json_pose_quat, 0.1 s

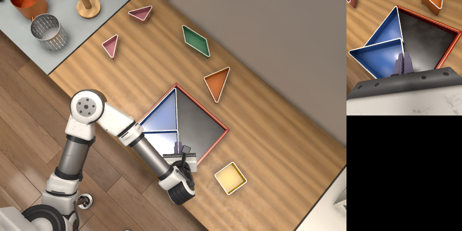R 661 -117 88, 52 46 -72, 66 -75 -1, 3. Base. Camera 544 -194 1149, 18 15 -97, 63 -77 0
{"arm": {"position": [0.661, -0.117, 0.088], "rotation": [0.134, -0.868, -0.327, -0.349], "gripper": 0.003}, "base": [0.000, 0.000, 0.000]}

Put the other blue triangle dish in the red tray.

{"arm": {"position": [0.662, -0.115, 0.083], "rotation": [0.139, -0.871, -0.325, -0.341], "gripper": 0.000}}
